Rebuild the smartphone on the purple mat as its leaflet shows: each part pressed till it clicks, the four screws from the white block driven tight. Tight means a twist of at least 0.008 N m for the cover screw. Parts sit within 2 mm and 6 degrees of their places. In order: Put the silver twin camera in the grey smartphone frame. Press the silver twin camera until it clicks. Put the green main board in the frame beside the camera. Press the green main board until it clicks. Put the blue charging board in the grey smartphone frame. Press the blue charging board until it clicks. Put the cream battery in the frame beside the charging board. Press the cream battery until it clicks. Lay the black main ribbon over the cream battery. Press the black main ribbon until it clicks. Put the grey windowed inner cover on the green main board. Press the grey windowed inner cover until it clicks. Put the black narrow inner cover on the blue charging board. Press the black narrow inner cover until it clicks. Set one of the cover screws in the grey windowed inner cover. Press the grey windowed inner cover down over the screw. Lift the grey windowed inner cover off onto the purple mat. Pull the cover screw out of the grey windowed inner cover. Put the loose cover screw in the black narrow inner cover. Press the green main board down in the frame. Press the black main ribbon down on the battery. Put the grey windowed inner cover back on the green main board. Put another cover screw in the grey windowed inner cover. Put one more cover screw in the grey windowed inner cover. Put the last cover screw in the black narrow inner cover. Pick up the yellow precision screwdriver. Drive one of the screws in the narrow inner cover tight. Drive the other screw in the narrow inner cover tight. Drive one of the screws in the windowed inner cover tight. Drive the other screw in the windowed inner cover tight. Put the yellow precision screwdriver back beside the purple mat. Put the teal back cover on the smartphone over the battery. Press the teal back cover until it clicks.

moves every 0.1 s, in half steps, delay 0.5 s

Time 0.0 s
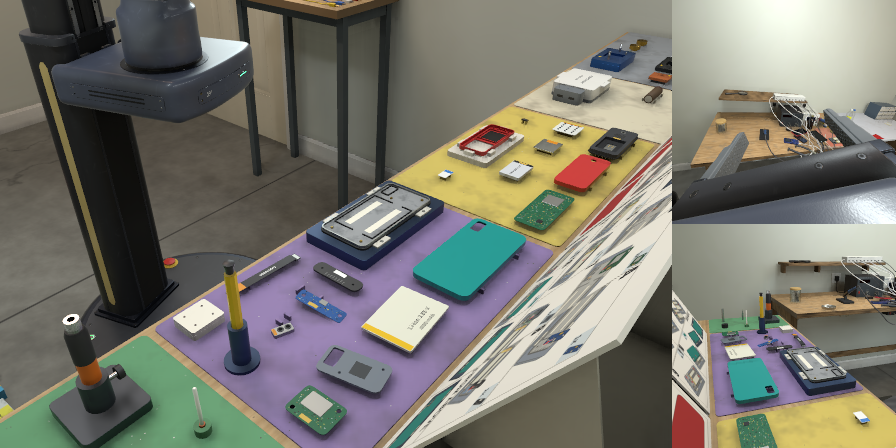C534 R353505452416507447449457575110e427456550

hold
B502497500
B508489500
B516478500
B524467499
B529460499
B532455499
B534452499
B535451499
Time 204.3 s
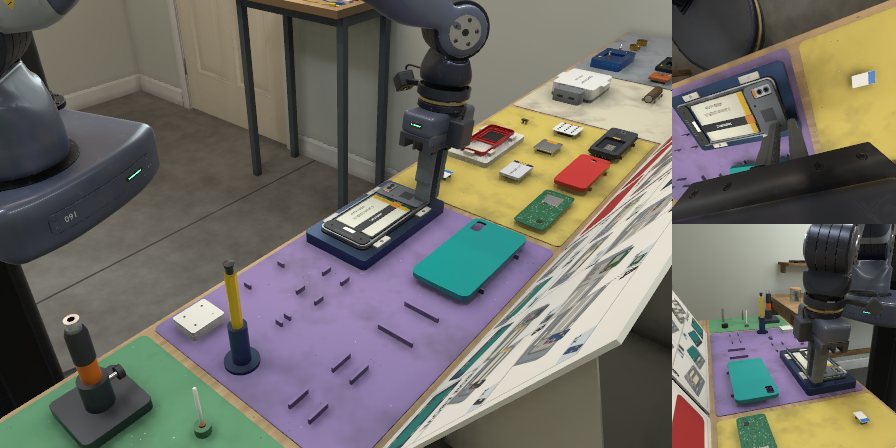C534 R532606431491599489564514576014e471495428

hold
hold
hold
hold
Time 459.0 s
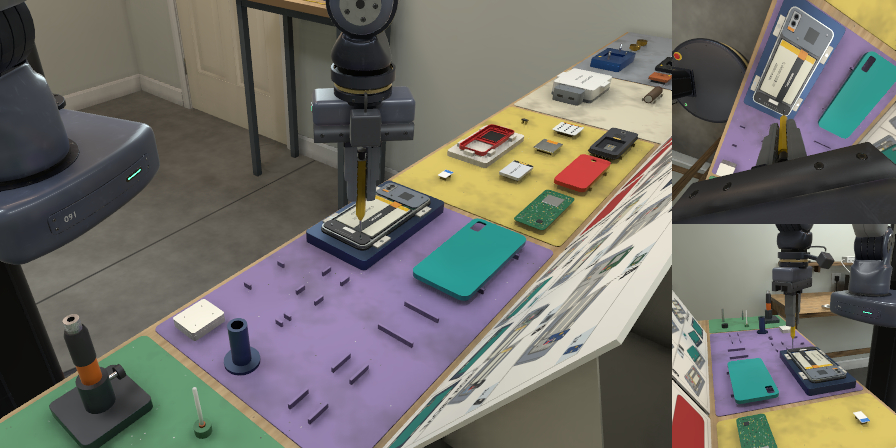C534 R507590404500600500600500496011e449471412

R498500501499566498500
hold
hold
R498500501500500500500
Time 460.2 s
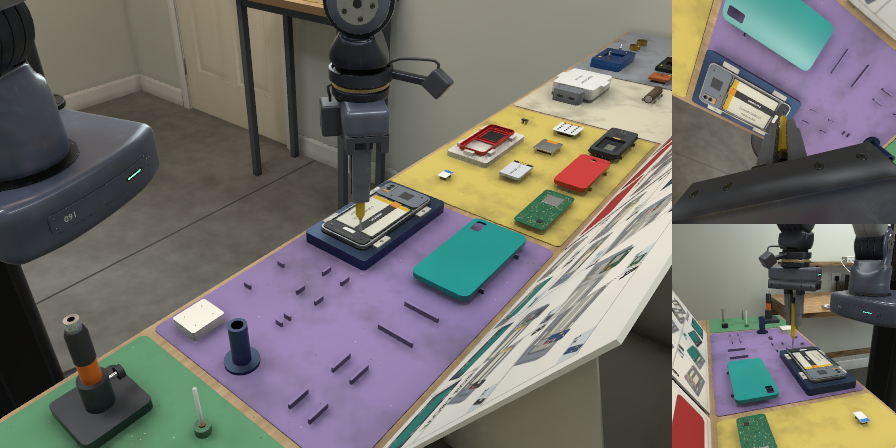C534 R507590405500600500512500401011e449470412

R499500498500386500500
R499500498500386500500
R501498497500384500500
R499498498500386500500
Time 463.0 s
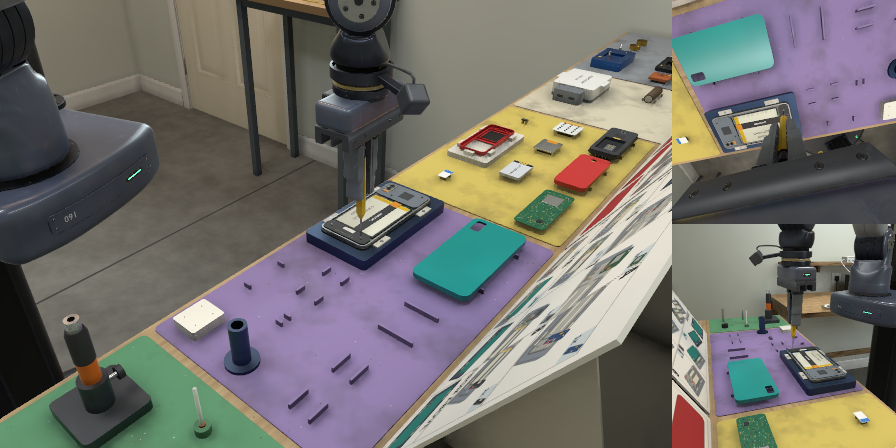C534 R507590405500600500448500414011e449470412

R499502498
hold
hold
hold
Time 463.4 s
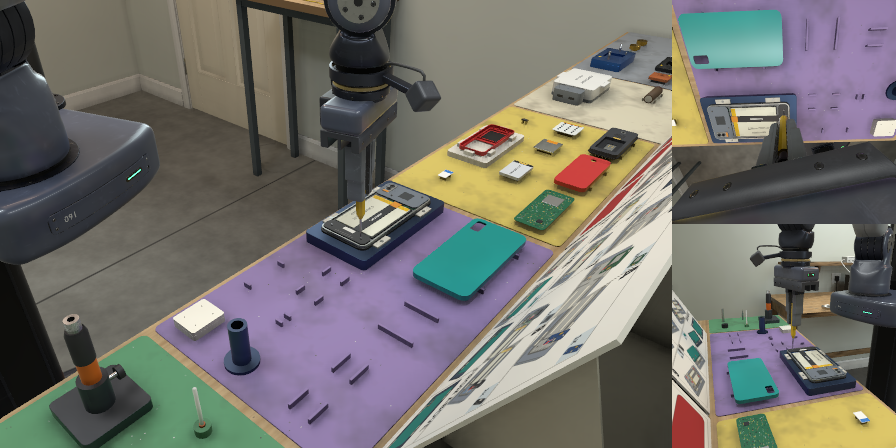C534 R507590405500600500457500410011e449470412

R498500501500548500500
R498502501500596500500
R500502500500614500500
R500502500500614500500
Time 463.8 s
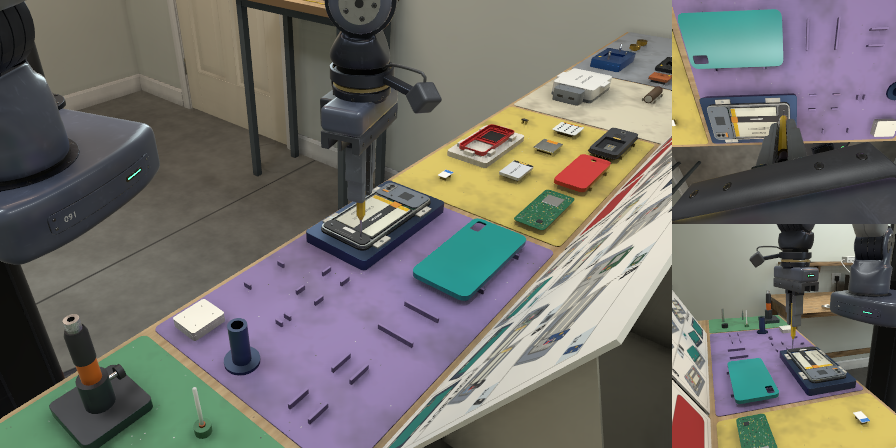C534 R507590405500600500457500410011e449471412

R500502500500616500500
R500502500500614500500
R499502498500614500500
R499502498500616500500
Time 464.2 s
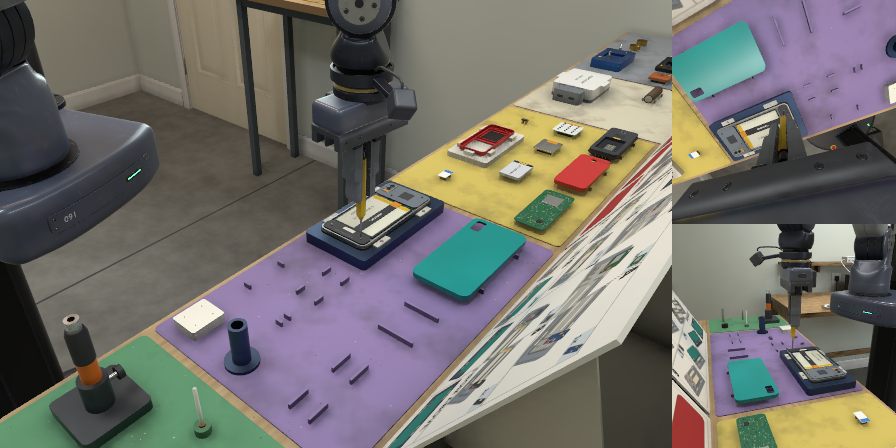C534 R507590405500600500421500439011e449471412

R499502498500616500500
R499500496500616500500
R499500496500614500500
R499502496500614500500
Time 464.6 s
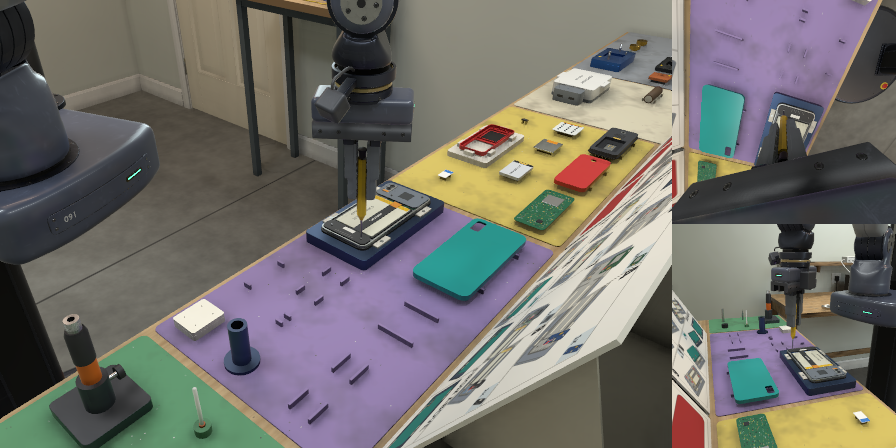C534 R508590405500600500402500522011e449471412

R499500496500616500500
R497500497500616500500
R497502497500614500500
R497500499500614500500
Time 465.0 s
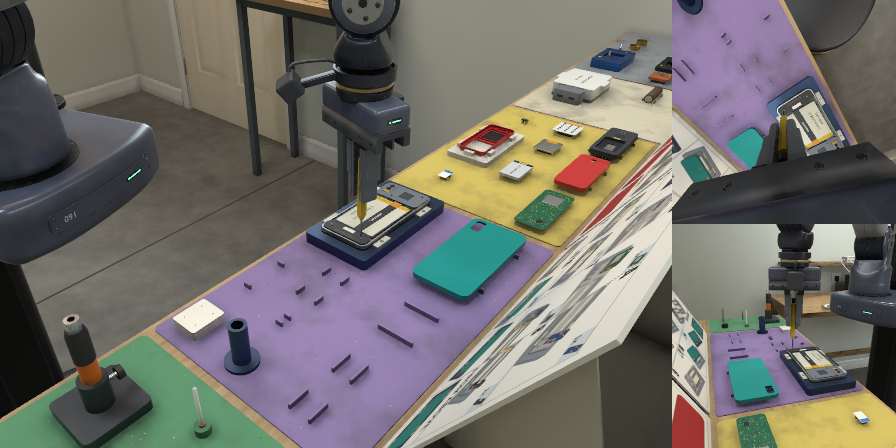C534 R508590405500600500455500589011e449471412

R497500499500614500500
R496500499499614498500
R496500499499616498500
R496500499500614500500
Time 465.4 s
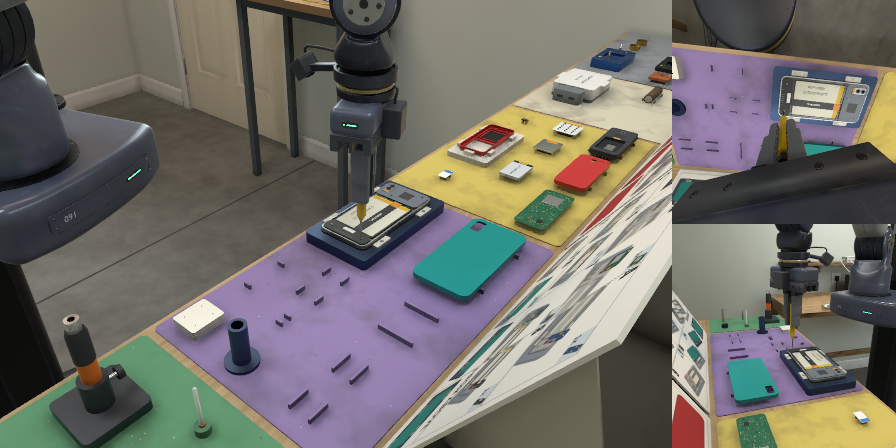C534 R508590405500600500540500592011e450471412

R496500499500616500500
R496500499500614500500
R496500501500616500500
R498500501500616500500
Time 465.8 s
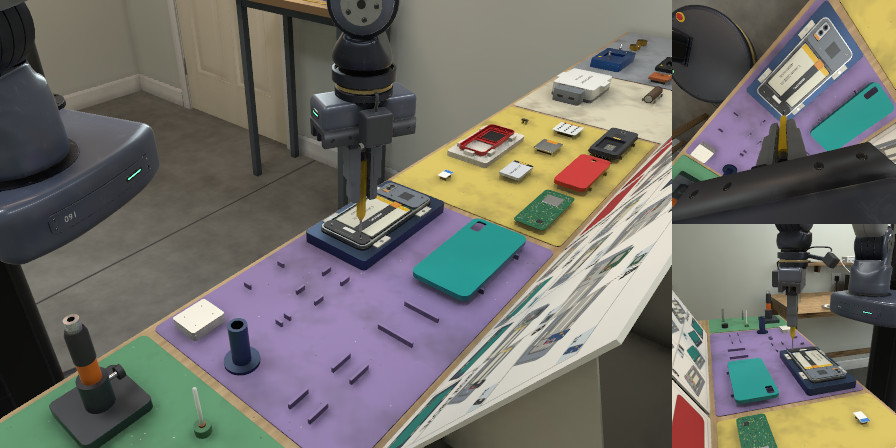C534 R508590404500600500596500528011e449471412

R498500501500616500500
R498500501500608500500
R498500501500566500500
R498500501500522500500
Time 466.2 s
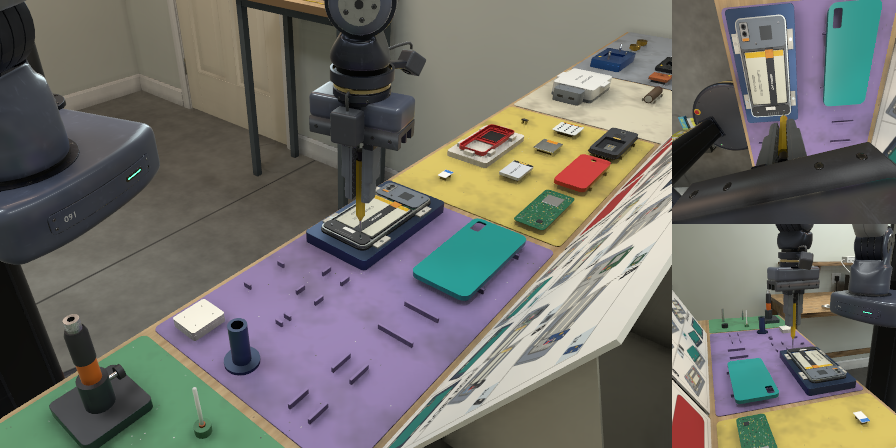C534 R507590405500600500583500444011e449471412

hold
hold
hold
R497498499
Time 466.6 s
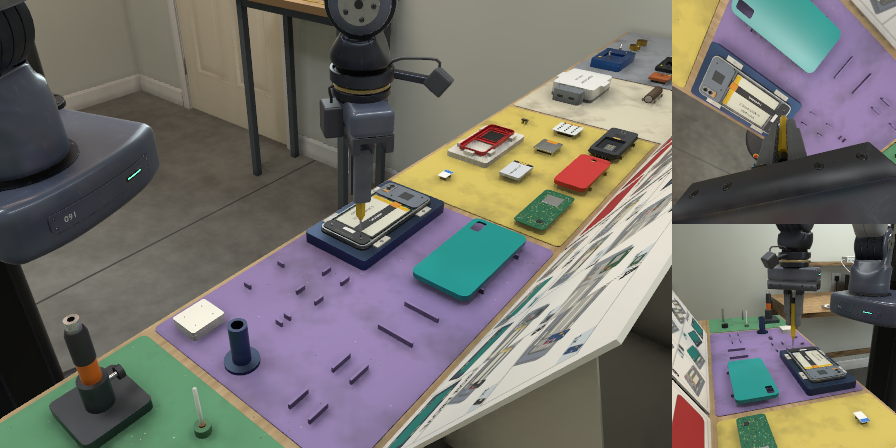C534 R507590405500600501516501401011e449471412

R497496499500492500500
R499496498499450498500
R499496498499408498500
R499498498500390500500
R499498496500388500500
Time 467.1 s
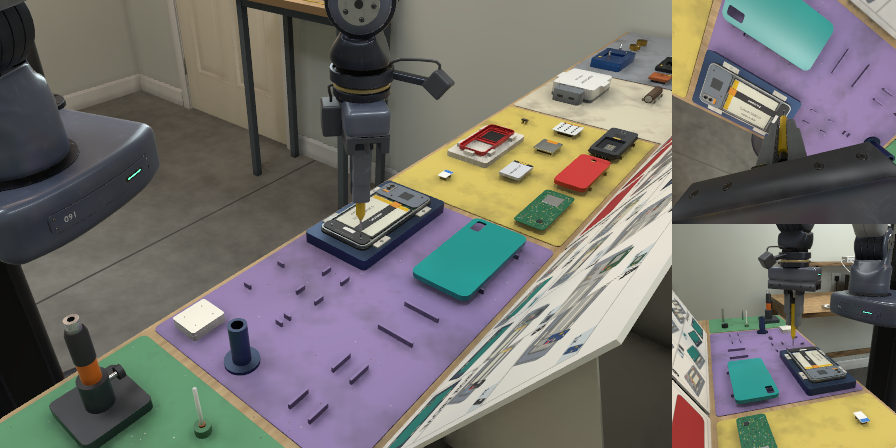C534 R507590405500600500512500401011e449471412

R499500496500386500500
R499500498500384500500
R500498500500384500500
R500498500500386500500
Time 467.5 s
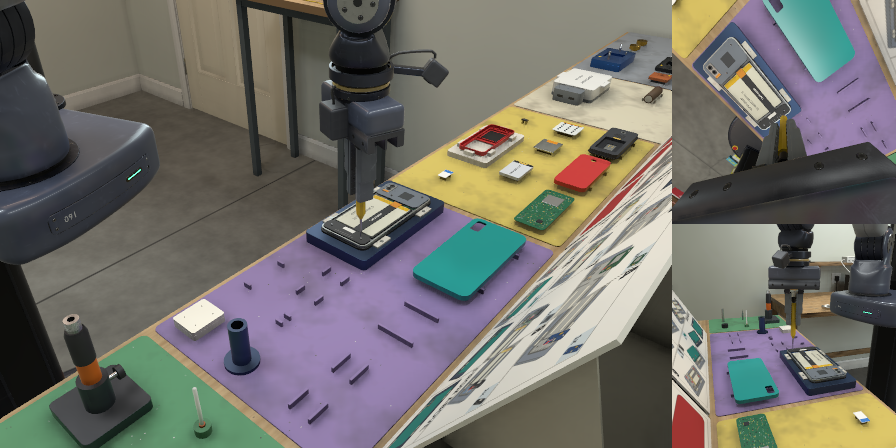C534 R507590405500600500556500417011e449470412

R500498500500386500500
R500498500500386500500
R500498500500386500500
R500500500500384500500
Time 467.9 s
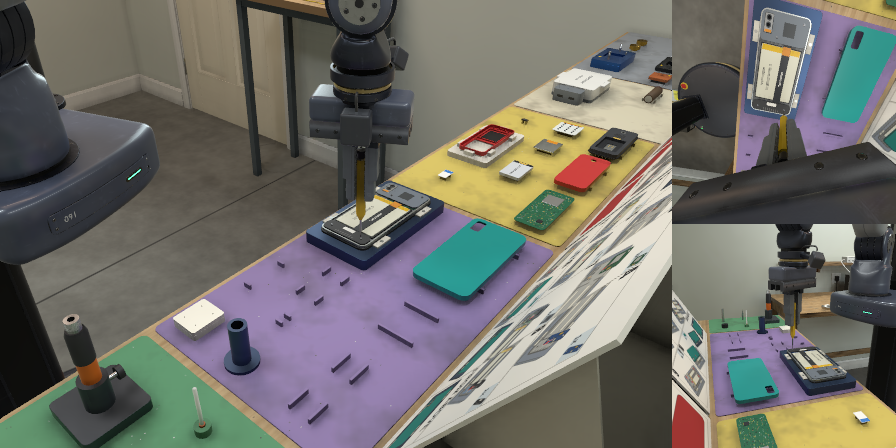C534 R507590404500600500600500491011e449471412

R501500502500384500500
R501498502500384500500
R498498501500384500500
R498498501500386500500
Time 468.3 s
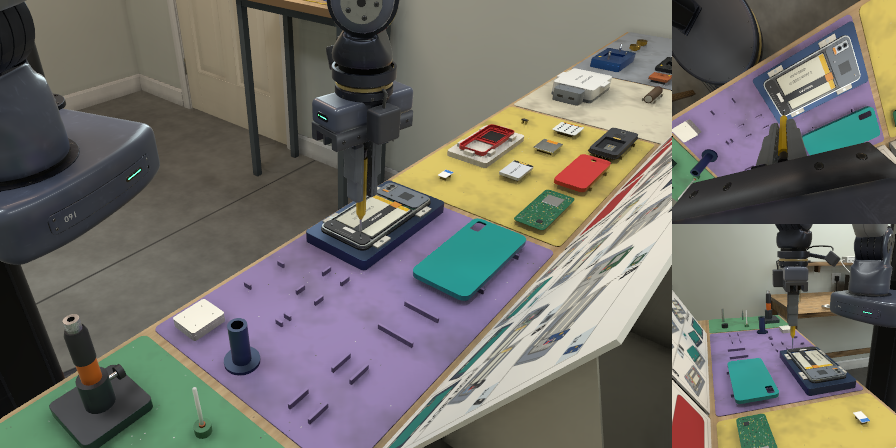C534 R508590404500600500571500570011e449471412

R498498501500386500500
R496498501500384500500
R496498501500384500500
R496498501499386498500
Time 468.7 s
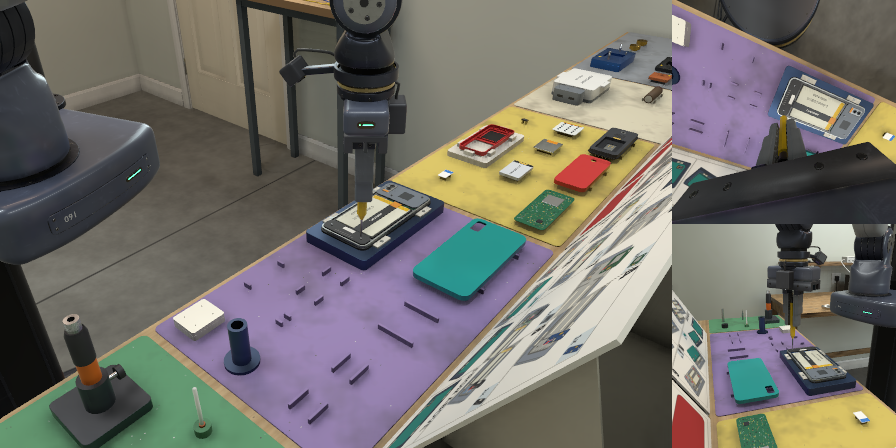C534 R508590405500600500490500600011e449471412

R496498501499386498500
R496500499500386500500
R496500499500386500500
R497498497500384500500
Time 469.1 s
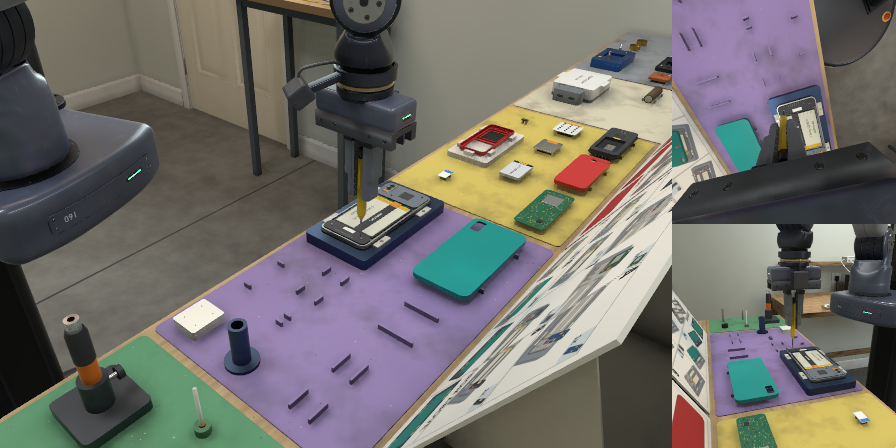C534 R508590405499600500417499556011e449471412

R497498497500384500500
R496500499500394500500
R496500499500434500500
hold
